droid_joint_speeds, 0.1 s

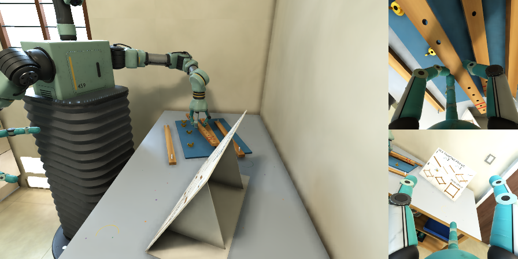R joints -35 27 64 132 -82 71 -156, 294 -396 244, 86 50 -7, 50 -86 -4, 142, tips 0 -82 147, 71 41 147, -71 41 147. L joints 83 56 -95 106 -126 96 67, 463 308 65, 0 0 -100, 71 71 0, 21, tips 0 28 146, 8 -12 141, -8 -12 141. Torso joints 383. Base. Camera 893 -623 500, -40 82 -41, 90 44 1

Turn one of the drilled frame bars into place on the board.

[0.00, 0.01, 0.02, 0.01, 0.01, 0.00, 0.02, 0.00, 0.000, 0.000, 0.000, 0.000, 0.000, 0.000, 0.000, 0.000, 0.000, 0.03, -0.34, -0.02, -0.09, -0.01, 0.04, 1.33, 0.95, 0.000, 0.000, 0.000, -0.044, -0.022, -0.019, 0.046, -0.018, -0.024, -0.006, 0.000, 0.000, 0.00]
